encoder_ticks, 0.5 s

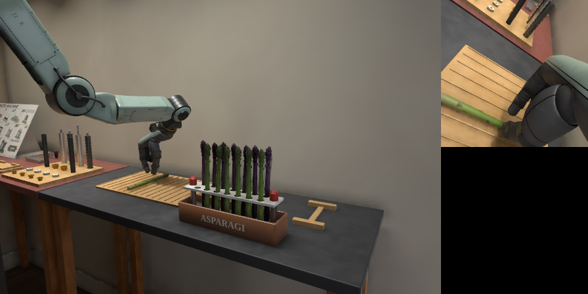R joints 49 25 64 -141 94 83, 508 -299 59, 2 3 -100, 66 75 3, 3, tips 19 40 149, 21 72 150, 8 53 90, -14 48 80. Torso joints 771. Base. Camera -639 -500 354, 98 -5 -18, -5 -100 0
2605,2329,2771,438,3112,2996,3,19,40,149,21,72,150,8,53,90,-14,48,80,771,0,0,2048

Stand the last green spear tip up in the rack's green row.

2600,2369,2660,438,3052,2954,3,19,40,149,21,73,150,7,53,90,-14,48,80,771,0,0,2048
